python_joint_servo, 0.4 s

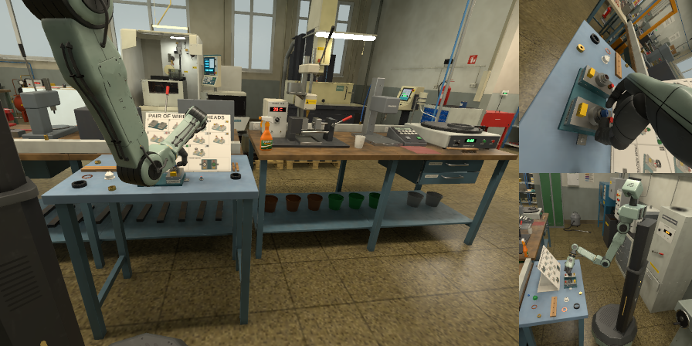R joints -22 12 102 39 -102 -88, 463 292 931, 19 10 -98, -47 88 0, 13, tips 22 34 129, 23 79 130, 8 52 89, -13 48 79. Torso joints 733. Base. Camera -128 -625 1320, 74 56 -37, 61 -79 5
arm.servo_j([-0.387, 0.205, 1.780, 0.687, -1.789, -1.527])
arm.gripper.move(0.013)
arm.move_thumb(0.022, 0.034, 0.129)
arm.move_index(0.023, 0.079, 0.130)
arm.move_middle(0.008, 0.052, 0.089)
arm.move_ring(-0.013, 0.048, 0.079)
torso.move(0.733)
base.move(0.000, 0.000, 0.000)

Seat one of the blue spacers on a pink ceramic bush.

arm.servo_j([-0.398, 0.285, 1.668, 0.685, -1.878, -1.449])
arm.move_thumb(0.022, 0.033, 0.128)
arm.move_index(0.023, 0.078, 0.130)
arm.move_middle(0.008, 0.053, 0.089)
arm.move_ring(-0.013, 0.048, 0.080)
